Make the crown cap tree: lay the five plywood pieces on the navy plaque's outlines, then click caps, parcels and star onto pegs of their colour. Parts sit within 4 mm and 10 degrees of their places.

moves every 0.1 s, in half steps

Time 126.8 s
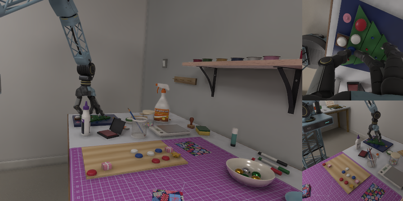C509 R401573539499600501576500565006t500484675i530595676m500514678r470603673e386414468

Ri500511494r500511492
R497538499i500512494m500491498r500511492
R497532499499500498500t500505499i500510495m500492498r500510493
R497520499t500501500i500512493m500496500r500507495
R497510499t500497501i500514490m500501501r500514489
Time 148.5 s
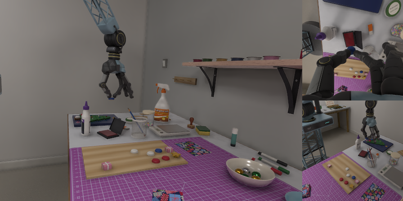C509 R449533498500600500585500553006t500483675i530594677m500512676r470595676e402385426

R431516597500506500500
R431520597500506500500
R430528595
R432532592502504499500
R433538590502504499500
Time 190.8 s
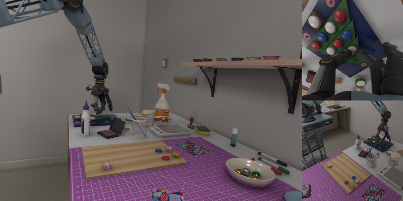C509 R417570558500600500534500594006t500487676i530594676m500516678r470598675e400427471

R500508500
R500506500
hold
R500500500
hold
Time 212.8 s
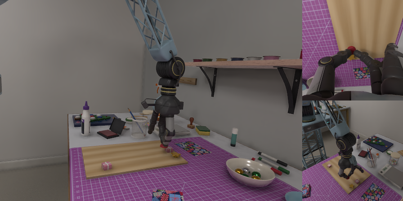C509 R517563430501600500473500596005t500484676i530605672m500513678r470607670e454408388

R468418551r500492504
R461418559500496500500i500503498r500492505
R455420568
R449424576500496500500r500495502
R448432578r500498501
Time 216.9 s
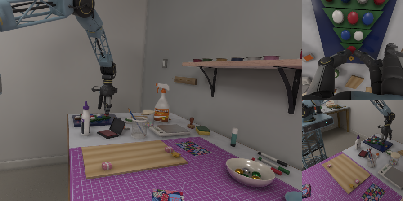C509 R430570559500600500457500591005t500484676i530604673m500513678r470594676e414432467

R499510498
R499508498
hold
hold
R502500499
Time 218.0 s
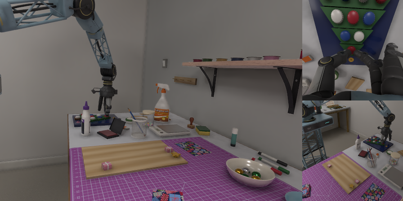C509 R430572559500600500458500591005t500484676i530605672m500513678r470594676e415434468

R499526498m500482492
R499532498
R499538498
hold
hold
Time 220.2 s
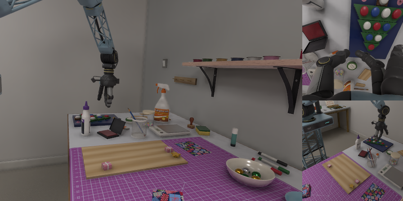C509 R437552533500600501455500589014t500480676i530620661m500518678r470624657e417409448

R530466389
R532470386499496503500
R532478386499496503500
R534482386498496501500
R531486384
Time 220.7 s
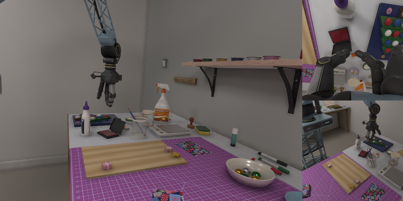C509 R445546507500600501452499588014t500480676i530620661m500518678r470624657e419395428

R531488384498498501500
R531492384498496501500
R531496384
R530498387498496501500
R529502385
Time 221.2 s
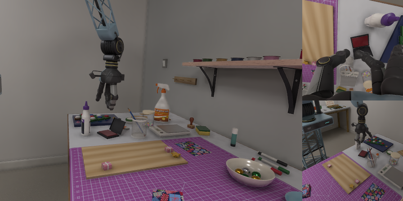C509 R453544476500600500449500586014t500480676i530620661m500518678r470624657e420386411

R531506384500496500500
R529510383
R527514386500496500500
R527518386498496501500
R525522386
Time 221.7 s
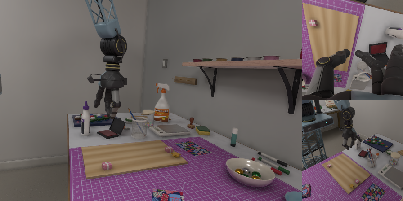C509 R460547447500600501446500584014t500480676i530620661m500518678r470624657e422382395

R525526386498498501500
R522534387500496500500
R522538389
R518544391500496500500
R515550394
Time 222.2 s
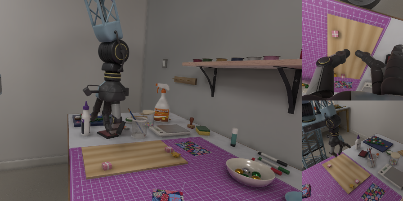C509 R466557419500600501444499583014t500480676i530620661m500518678r470624657e428384383

R512558403498498501500
R508560417497498499500
R504556437
R502548455499498498500
R501534472
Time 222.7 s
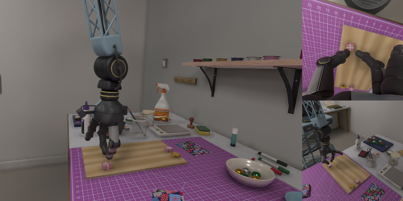C509 R468570402500600501443499582014t500480676i530620661m500518678r470624657e438391378

R501522485
R500510494
hold
hold
hold
hold
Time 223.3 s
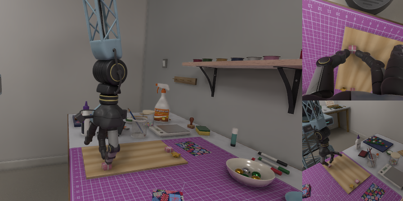C509 R468572401500600500443500582014t500480676i530620661m500518678r470624657e440393379

R501504502
R501508504
R501512504
R499512503
R498512501
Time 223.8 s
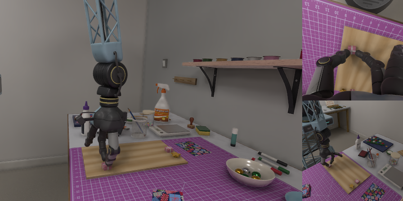C509 R468574401500600500443500582014t500480676i530620661m500518678r470624657e441394380

R500512500
R501510497
R500498500
Rt500499501
hold
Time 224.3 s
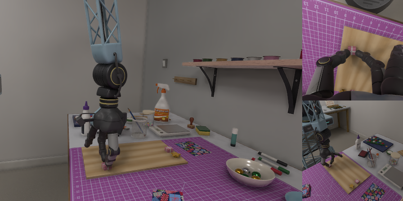C509 R468575401500600500443500582014t500481675i530620661m500518678r470624657e442395381

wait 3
Rt500501500m500498500
Rt500505500m500495500
Rm500495500
Rm500495500
Rt500505500m500494500
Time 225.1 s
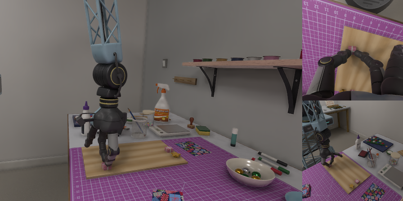C509 R468575401500600500443500582006t500485676i530620661m500514678r470624657e442395381

Rt500504500m500494500
Rt500499500
Rt500502499i500505496m500496498
Rt500505498i500503498m500492496r500499502
Rt500508497i500498501m500488494r500496504
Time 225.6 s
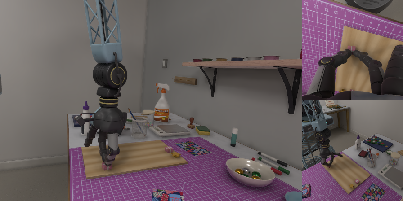C509 R468575401500600500443500582003t500485676i530621660m500511678r470625656e442395381

Rt500509497i500493506m500488495r500493506
R500496500i500492506r500491507
R498486501i500492506r500490507
R497474505i500492506r500494504
R493462511i500492505
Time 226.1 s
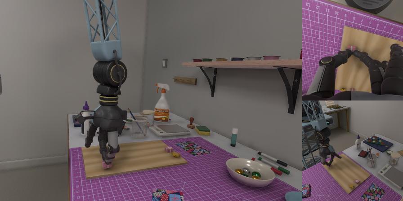C509 R468572401500600500443500582003t500485676i530612667m500512678r470607671e440393380

R489452523i500492505r500502499
R482440534i500496503
R475430546500502500500i500495503r500504497
R468424557
R462424570501504502500i500502499r500501499
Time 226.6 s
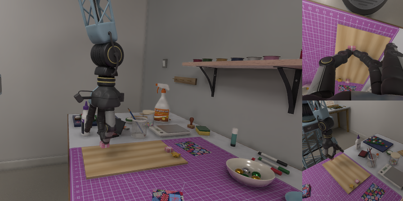C509 R463557411501600500443500582003t500485676i530601675m500512678r470605672e426383379

R456424578
R454428585501504502500
R453434587
R452440590501502502500
R451446592501502502500
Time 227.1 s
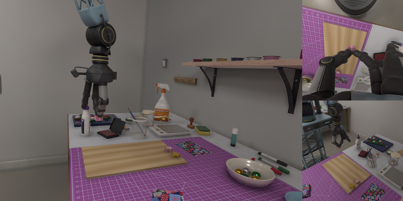C509 R451539431500600500445500584003t500485676i530606672m500512678r470603673e409374383

R447450595501504502500
R448456597
R446462598500504500500
R445466601
R444472603
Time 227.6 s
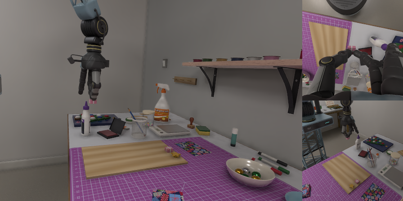C509 R437529455501600499448501585003t500485676i530606672m500512678r470603673e400371391

R446478602501502502500
R446486602501504502500
R444490605
R442498606
R442502604502502499500
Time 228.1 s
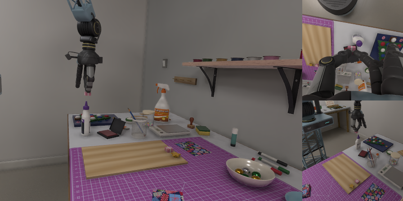C509 R423525481500600499450501586003t500485676i530606672m500512678r470603673e400374403

R444510603502504499500
R444516603
R443524601501502502500
R445528601501502502500
R444534599502504499500
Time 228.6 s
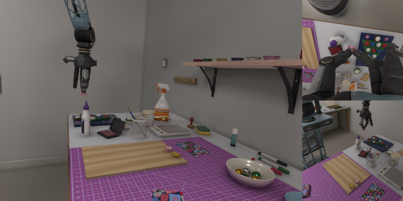C509 R410529504500600499452501588003t500485676i530606672m500512678r470603673e402382422

R446542598502504499500
R447548595
R451554592502502499500
R451560588502502499500
R451566586502502499500
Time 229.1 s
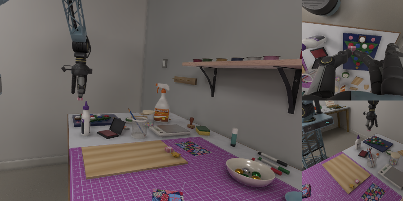C509 R397540528500600499454501589003t500485676i530606672m500512678r470603673e401396444

R456572582502502499500
R456576578502502499500
R462578570502504499500
R467576559
R475566546
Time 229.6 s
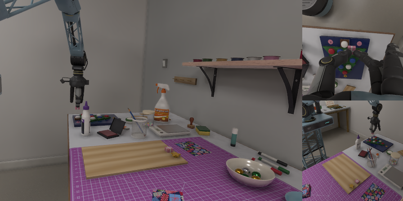C509 R385560549500600498457501590003t500485676i530606672m500512678r470603673e396414464

R482554534
R491536522
R496522512
R497510505
hold
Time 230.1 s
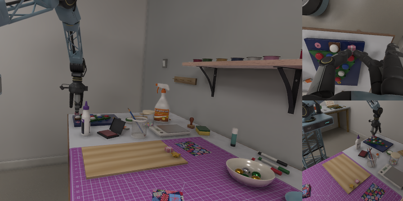C509 R382569555500600499457501590003t500485676i530606672m500512678r470603673e394422471

hold
hold
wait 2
R501504502
R501508502
R501510502
